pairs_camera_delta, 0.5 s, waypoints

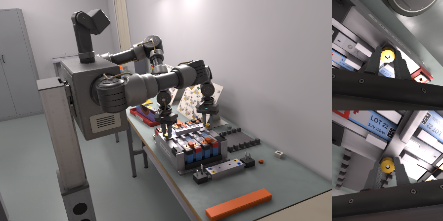R 230 78 1430, 8 93 36, -89 -10 45, 25. L 5 126 1353, 7 93 36, -77 -17 61, 25. Base. Camera 726, -8 -93 -36

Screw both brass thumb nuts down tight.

R: position x=+0 y=-1 z=+2 rotation rx=+1.9 ry=+23.6 rz=+9.1 grip=+15 | L: position x=-1 y=-1 z=+2 rotation rx=+1.9 ry=+23.6 rz=+9.1 grip=+13 | base forward=+0 left=+0 turn_left=+0.0
